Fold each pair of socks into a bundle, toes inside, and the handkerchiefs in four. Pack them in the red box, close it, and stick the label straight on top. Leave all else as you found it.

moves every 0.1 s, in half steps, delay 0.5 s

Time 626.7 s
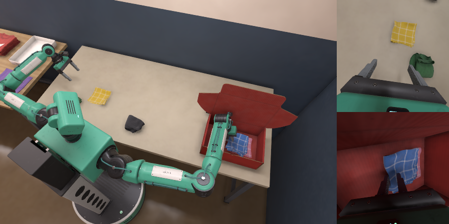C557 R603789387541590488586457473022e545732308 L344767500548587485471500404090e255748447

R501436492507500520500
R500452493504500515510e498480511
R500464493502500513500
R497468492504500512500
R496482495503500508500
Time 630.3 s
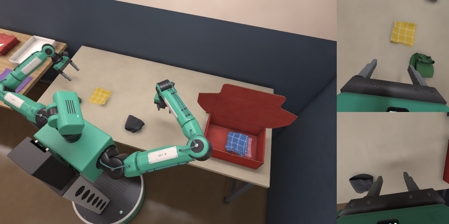C557 R500762424501600500595499470060e540707341 L344767500548587485471500404090e255748447

R401508542e446482588
R400506540e442486586
R402508539e438490584
R403510538e434494579
R404510539e432498576
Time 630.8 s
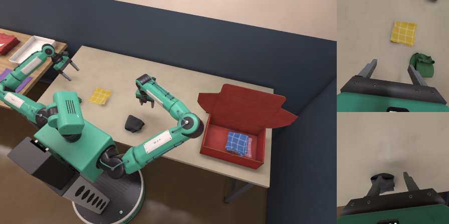C557 R473765436501600500595499470060e530699365 L344767500548587485471500404090e255748447

R404508539e430500573
R405508537501500502504e426502568
R406510535e422506563
R406510535e420510560
R408508537e418512557
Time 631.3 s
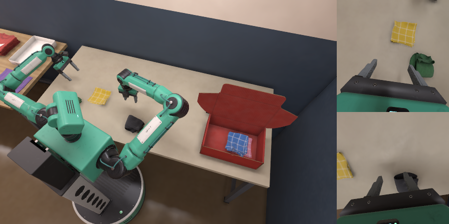C557 R446768448501600500595499470060e514695388 L344767500548587485471500404090e255748447

R406510535501500502504e415514554
R406510535e413518548
R408510534e412522543
R409510536e410524540
R417510532e415524534
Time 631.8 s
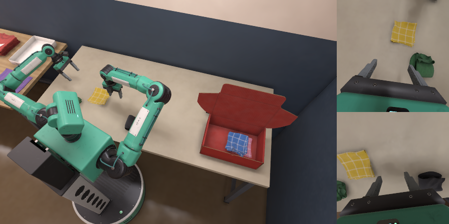C557 R420771459501600500595499470064e493696405 L344767500548587485471500404090e255748447

R449506518e447516520
R482500503
R502496499501500502500
R503498498
R500504500
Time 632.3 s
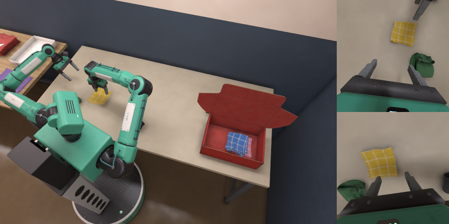C557 R394774469501600500595499470068e469700418 L344767500548587485471500404090e255748447

R500532510
R500560523
R500570527e481544522
R500560523e483538518
R500550513e488534514
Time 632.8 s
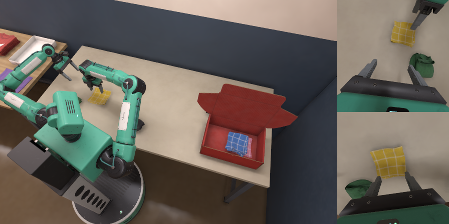C557 R387775472500600500595500470068e463702420 L344767500548587485471500404090e255748447

R500540507e490526510
R502530503
R502522499
R500516497
R500512497
